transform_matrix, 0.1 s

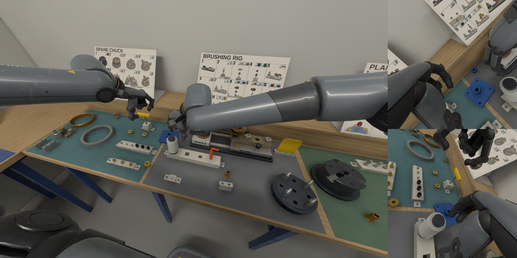R 493 185 1026, 0 -1 -100, 59 81 -1, 60, tips 17 8 123, 27 85 124, 6 85 124, -13 40 66. L 500 339 1088, 0 1 -100, -98 18 0, 29, tips 17 -15 108, 27 -77 109, 6 -44 75, -13 -40 67. Base. Head 15 42. Camera 131 22 1400, 72 19 -67, 26 -97 0
right matrix: -0.806 0.592 -0.002 0.493 0.592 0.806 -0.008 0.185 -0.003 -0.007 -1.000 1.026; gripper: 0.060; thumb: 0.017 0.008 0.123; index: 0.027 0.085 0.124; middle: 0.006 0.085 0.124; ring: -0.013 0.040 0.066
left matrix: -0.178 -0.984 0.000 0.500 -0.984 0.178 0.008 0.339 -0.008 0.001 -1.000 1.088; gripper: 0.029; thumb: 0.017 -0.015 0.108; index: 0.027 -0.077 0.109; middle: 0.006 -0.044 0.075; ring: -0.013 -0.040 0.067
base: 0.000 0.000 0.000
head: 0.262 0.734

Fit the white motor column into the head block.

right matrix: -0.868 0.497 -0.004 0.486 0.497 0.868 0.000 0.197 0.003 -0.002 -1.000 1.023; index: 0.028 0.085 0.124
left gripper: 0.030; index: 0.026 -0.078 0.109; middle: 0.006 -0.044 0.074
